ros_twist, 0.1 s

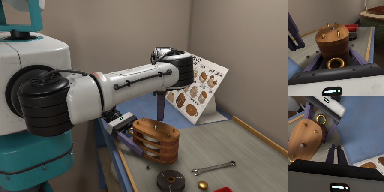R 539 -11 103, 1 0 -100, 77 64 1, 12. L 438 -59 34, 25 -92 -31, -97 -26 0, 98. Base. Camera -59 -652 552, 58 72 -38, 79 -62 1

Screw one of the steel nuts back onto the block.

right_twist: {linear: {x: -0.059, y: -0.006, z: 0.157}, angular: {x: -0.01, y: 0.01, z: 1.97}}
right_gripper: {position: 0.000}
left_twist: {linear: {x: 0.000, y: 0.000, z: 0.000}, angular: {x: 0.00, y: 0.00, z: 0.00}}
left_gripper: {position: 0.088}
cmd_vel: {linear: {x: 0.000, y: 0.000}, angular: {z: 0.00}}
